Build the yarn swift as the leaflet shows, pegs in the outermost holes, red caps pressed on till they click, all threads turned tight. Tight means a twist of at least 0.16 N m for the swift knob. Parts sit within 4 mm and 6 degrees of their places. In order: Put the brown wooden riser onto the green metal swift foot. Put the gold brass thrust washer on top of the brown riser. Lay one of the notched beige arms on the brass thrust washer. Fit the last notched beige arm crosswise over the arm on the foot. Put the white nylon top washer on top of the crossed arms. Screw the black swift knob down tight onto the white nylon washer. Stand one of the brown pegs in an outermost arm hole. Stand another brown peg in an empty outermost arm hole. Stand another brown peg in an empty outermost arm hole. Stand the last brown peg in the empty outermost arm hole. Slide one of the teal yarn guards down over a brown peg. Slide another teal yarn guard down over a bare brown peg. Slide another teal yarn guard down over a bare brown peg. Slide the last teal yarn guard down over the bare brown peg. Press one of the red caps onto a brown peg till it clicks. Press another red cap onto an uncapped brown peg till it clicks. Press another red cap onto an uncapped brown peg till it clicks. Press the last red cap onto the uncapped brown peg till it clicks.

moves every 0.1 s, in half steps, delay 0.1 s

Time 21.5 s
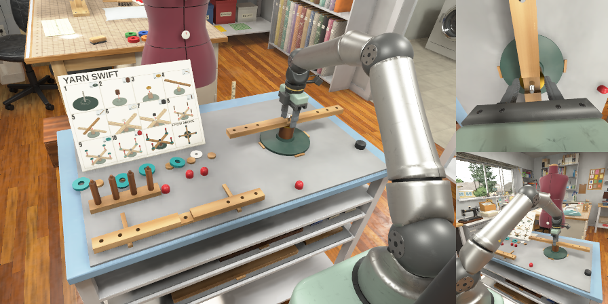C538 R560656493500600500540500408052e586562414

R501470502
R499444498
R491444488503500497500
R479460474502500495500
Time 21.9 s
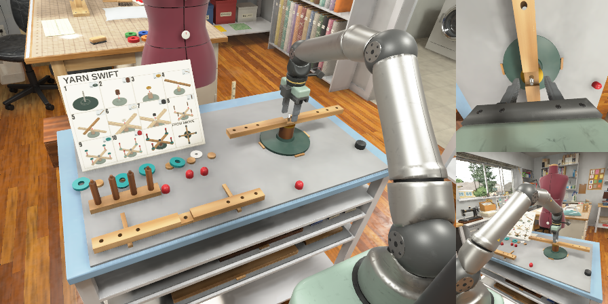C538 R560648493500600500540500408052e586559413

R457484444503500492500
R437504417505500490500
R423516401504500488500
R422520400504500488503
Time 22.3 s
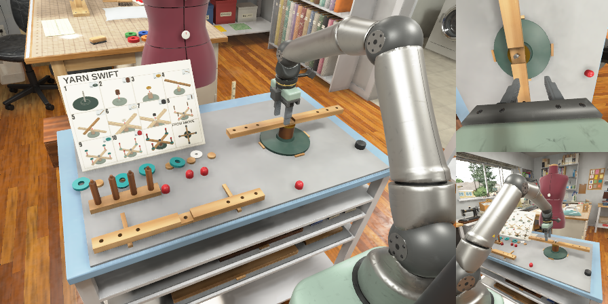C538 R549646479507600504540500408052e580550404

R422522400506500487500
R422522400506500487500
R420522400504498488500
R423524401505500490500e442492456
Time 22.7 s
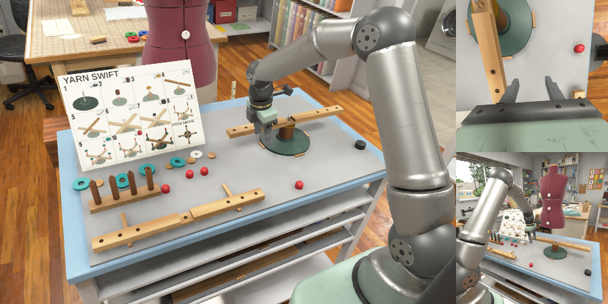C538 R531651456517598508540500409055e569544392

R423522401505500490500
R421522398504500488500
R422524400504500488500
R420524400505500490500
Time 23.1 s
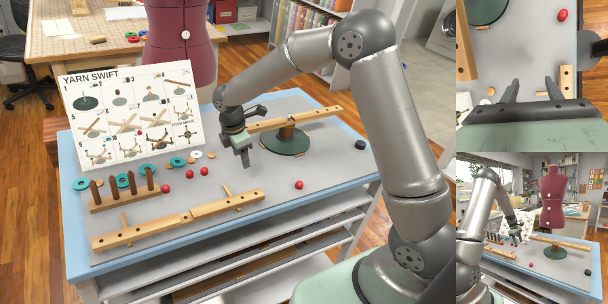C538 R514656434525596511540500409055e556543383

R422522400505500490500
R422522400504500488500
R423522401504500488500
R427522406505500490500
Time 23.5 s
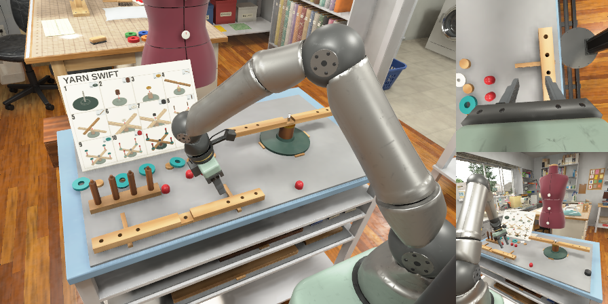C538 R496661412534593515541500409055e542548376

R440518423503500492500
R457512446502498495500
R478506472
R494502491500500500500
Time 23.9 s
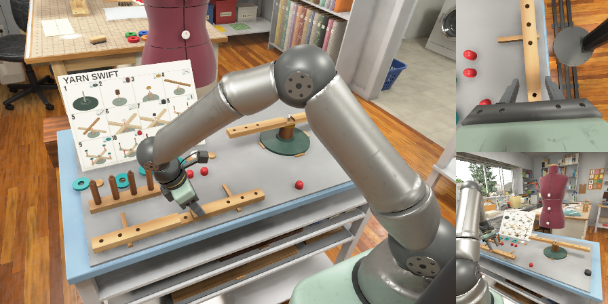C538 R484664396539590518541500409055e530554369

hold
hold
R501518502
R501532502
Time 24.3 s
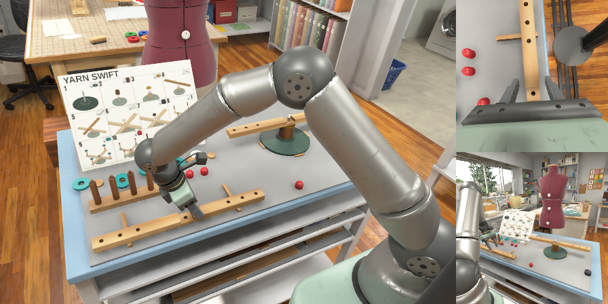C538 R484665396539591518541500409055e530554369

R501530502
R500518500498500501460
R502510499498500501460
R500504500500500500460
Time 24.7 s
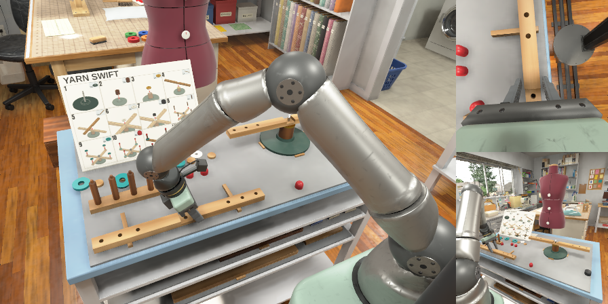C538 R484670396539591517541500409033e528557370

R500502500500500500490
R500500500503500501490
R501496502518500508490
R499490503534500515500
R499486503539500517500
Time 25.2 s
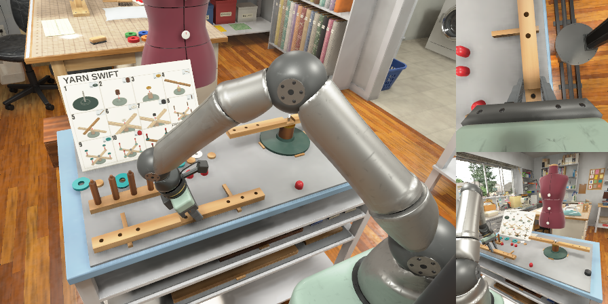C538 R484670397536591522541506409033e528556368

R499486503541500518500
R498488501542500520500
R497490499541498518500
R498494501541498518500
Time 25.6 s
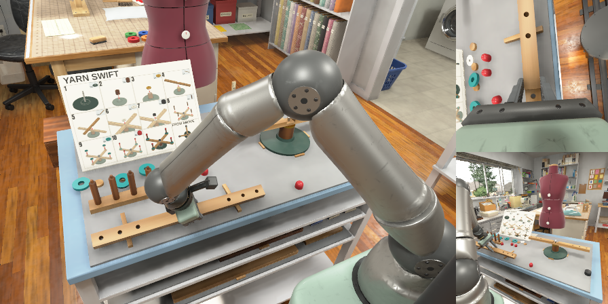C538 R484668397524583550537539416033e528551354

R500498500544500519500
R500500500544500519500
R500500500543500517500
R500502500541500518500
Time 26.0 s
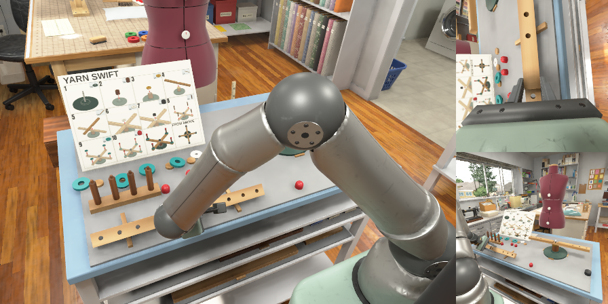C538 R484667397513566574529569434033e524553338

R500504500542500520500
R498506501541500518500
R500506500536500516510
R499502498521500509506
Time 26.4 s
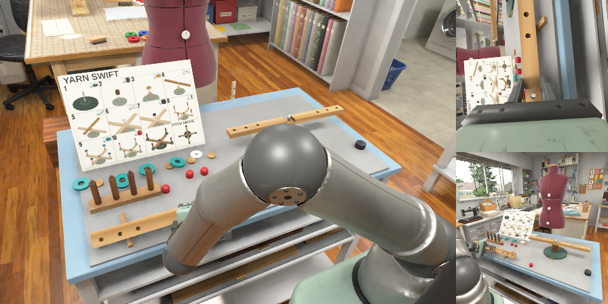C538 R484668398505540592518590460033e517564323

hold
R501502502500500500500
R502500499
R503498492
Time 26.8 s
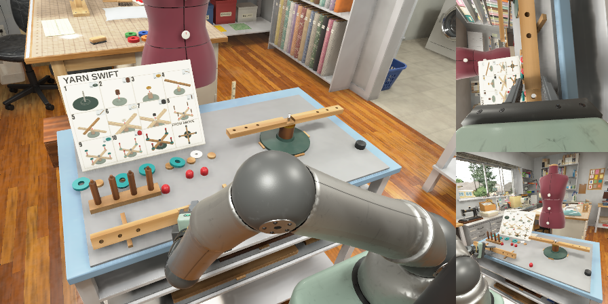C538 R484669397504531595514594469040e514569319

R507494484
R509490479
R512486476498500501503
R516480474487496501500
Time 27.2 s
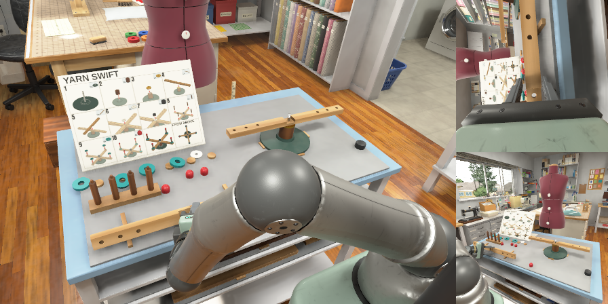C538 R485667395504531595514594468039e516567318

R517478478472492500500
R511486496459490499500
R504498511450486498500
R503502518440484500500
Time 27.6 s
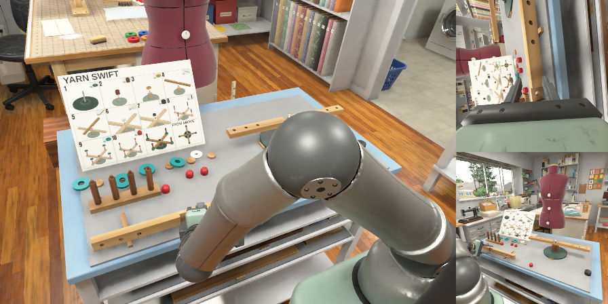C538 R488663391499549587516586452042e526553323

R505502517434482500500
R504500516440482500500
R503498512449484501500
R502496510453486501500e551478581
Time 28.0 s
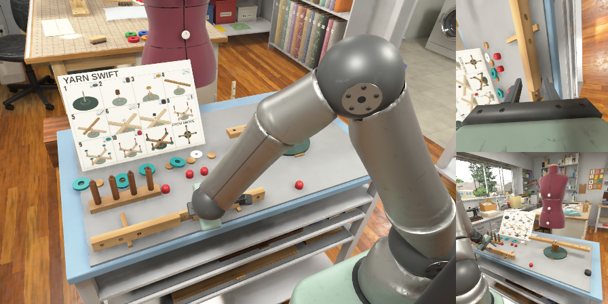C538 R489664394490583555525556421042e541539343

R503496512455488500500e546488583
R502496510457488500500e543496588
R504496509457486500500e541504589
R505496507457486500500e539512588
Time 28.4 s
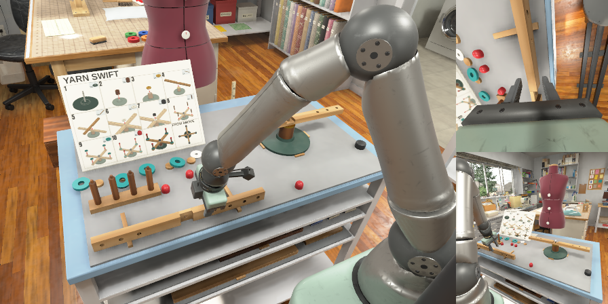C538 R490663397485596523533527409042e551536361

R505494507459488499500
R504494505470492499500
hold
R499502498
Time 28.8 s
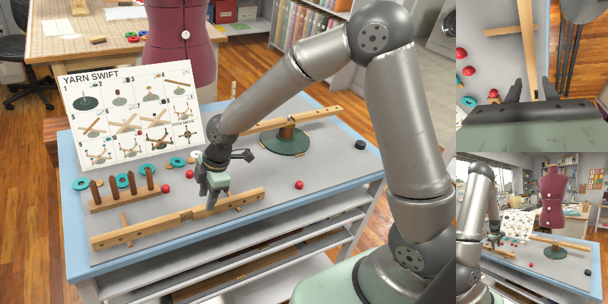C538 R491661399484599494540501408042e559539378

R499502498500498500500
hold
hold
R500516500
